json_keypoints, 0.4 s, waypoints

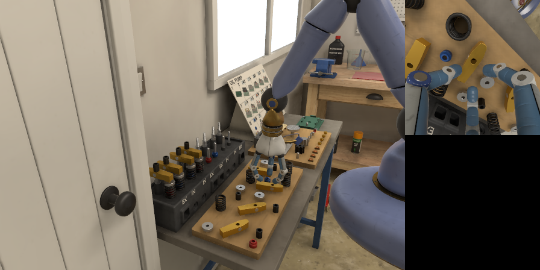R 421 1 74, 1 0 -100, -21 98 0, 36, tips 0 -26 146, 22 13 146, -22 13 146. Base. Camera 141 823 594, 49 -77 -40, -85 -52 -3
{"arm": {"points": [419.4, 1.4, 194.1, 427.1, -25.8, 74.2, 415.1, 28.7, 74.0], "thumb": [0.0, -26.3, 146.5], "index": [22.4, 12.8, 146.3], "middle": [-22.2, 12.8, 146.4]}, "base": [0.0, 0.0, 0.000]}

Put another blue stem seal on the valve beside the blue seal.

{"arm": {"points": [419.8, 1.4, 161.0, 428.1, -29.6, 41.1, 414.3, 32.5, 40.9], "thumb": [0.0, -29.8, 146.4], "index": [25.8, 15.0, 146.3], "middle": [-25.7, 14.8, 146.4]}, "base": [0.4, -0.2, 0.000]}
